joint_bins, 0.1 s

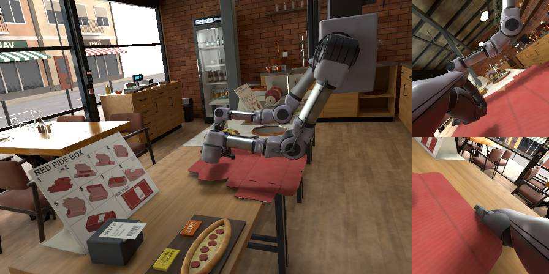R joints 31 -6 67 11 -77 -11, 600 -162 812, -26 13 -96, 93 30 -21, 0, tips 64 96 79, 24 80 105, 5 84 111, -14 78 106, -33 69 91. L joints 20 -6 81 73 -91 -79, 488 -15 870, -1 -66 -75, -1 75 -66, 0, tips 15 -41 124, 21 -51 126, 5 -50 125, -11 -51 122, -29 -52 110. Torso joints 472. Base. Camera 145 1269 1339, 32 -91 -27, -95 -30 -11

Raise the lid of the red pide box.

128 128 128 128 128 128 0 128 128 128 128 128 128 128 128 128 128 128 128 128 128 128 135 128 111 129 131 118 1 128 128 128 128 128 128 128 128 128 128 128 128 128 128 128 128 128 128 128
